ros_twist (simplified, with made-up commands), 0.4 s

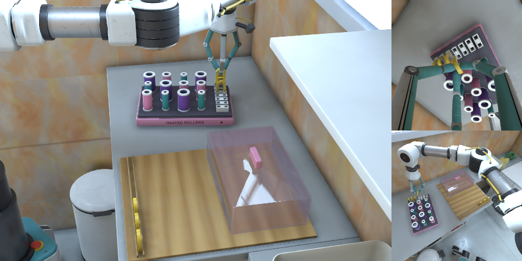R 662 -352 977, 10 12 -99, -96 28 -6, 8, tips 0 -9 199, 11 6 201, -8 4 199. Base. Camera -328 -1226 1678, 58 57 -58, 71 -71 0

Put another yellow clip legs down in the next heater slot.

twist: {linear: {x: 0.007, y: 0.001, z: -0.074}, angular: {x: 0.00, y: 0.00, z: 0.02}}
gripper: {position: 0.000}
thumb: {thumb_x: 0.000, thumb_y: 0.000, thumb_z: 0.000}
index: {index_x: 0.000, index_y: 0.000, index_z: 0.000}
middle: {middle_x: 0.000, middle_y: 0.000, middle_z: 0.000}
cmd_vel: {linear: {x: 0.000, y: 0.000}, angular: {z: 0.000}}
